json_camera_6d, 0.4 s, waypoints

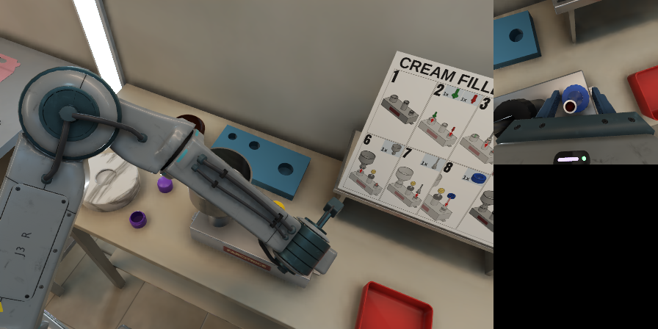R 130 175 719, 22 23 95, 80 51 -31, 62. Camera 765, 6 -59 -81
{"arm": {"position": [0.130, 0.175, 0.719], "rotation": [0.556, -0.828, 0.076, 0.802, 0.510, -0.312], "gripper": 0.062}}

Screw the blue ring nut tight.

{"arm": {"position": [0.130, 0.172, 0.720], "rotation": [0.215, -0.964, 0.155, 0.976, 0.207, -0.068], "gripper": 0.062}}
